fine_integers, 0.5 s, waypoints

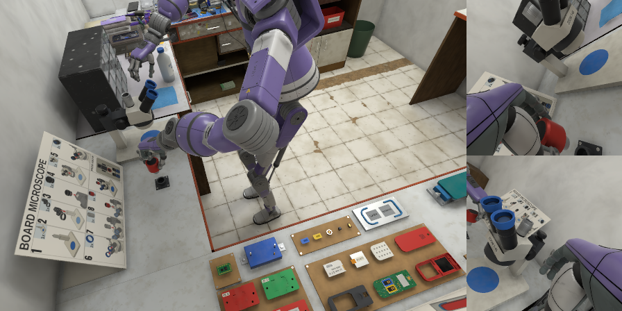R 439 -221 973, 28 19 -94, 77 54 34, 53, tips 15 13 125, 24 80 126, 6 81 125, -10 40 66. L 473 176 874, 32 9 -94, -70 69 -17, 39, tips 16 -18 125, 24 -72 125, 6 -74 125, -10 -41 57. Base. Camera 317 830 1584, -13 -63 -77, -95 29 -8
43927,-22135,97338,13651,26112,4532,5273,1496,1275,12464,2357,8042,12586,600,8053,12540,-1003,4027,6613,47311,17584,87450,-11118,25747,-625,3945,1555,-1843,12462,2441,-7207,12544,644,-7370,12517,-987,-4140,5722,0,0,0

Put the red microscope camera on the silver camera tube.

43892,-22147,97226,13666,26134,4516,5306,1490,1286,12465,2361,8103,12582,596,8059,12539,-1002,3975,6533,47701,11162,98155,-10777,25926,-652,2468,1723,-4072,11946,2298,-6128,12329,632,-6281,12234,-990,-4306,5569,10,-4,0
